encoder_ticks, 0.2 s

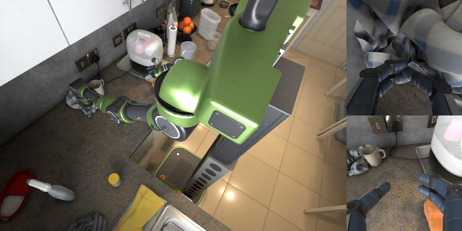R joints -3 -19 137 41 -67 74, 498 -138 1131, 82 0 -57, 0 -100 0, 45, tips 0 -32 145, 12 31 146, -12 31 146. L joints -3 43 39 0 -84 4, 776 186 941, 61 1 -79, -79 -1 -61, 0, tips 0 5 143, 12 -5 145, -12 -3 144. Torso joints 759. Base. Camera -16 473 1903, 23 -49 -84, -84 -54 9
2013,1828,3607,2517,1281,2886,45,0,-32,145,12,31,146,-12,31,146,2010,2532,2492,2048,1094,2092,0,0,5,143,12,-5,145,-12,-3,144,759,0,0,2048

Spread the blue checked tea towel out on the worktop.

2013,1828,3607,2517,1282,2886,46,0,-32,145,12,31,146,-12,30,146,2015,2495,2600,2072,1023,2113,33,0,28,145,12,-26,146,-12,-23,146,759,0,0,2048
